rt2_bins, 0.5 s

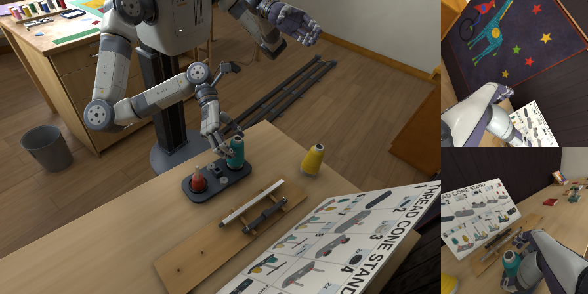R 563 -261 109, 72 23 -66, 31 -95 0, 72, tips 14 3 125, 24 90 126, 7 90 126, -10 40 61, -22 40 54. L 544 23 349, 62 -78 -2, -76 -61 22, 96, tips 15 12 123, 21 -106 124, 4 -106 125, -13 -107 122, -28 -104 102. Base. Camera 837 -660 601, -44 53 -73, 76 65 2

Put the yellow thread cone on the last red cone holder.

0 179 169 177 129 125 146 60 128 128 128 128 128 128 128 128 128 128 128 129 128 128 129 128 128 128 128 128 128 0 128 128 128 128 128 128 128 128 128 128 128 128 128 128 128 128 128 128
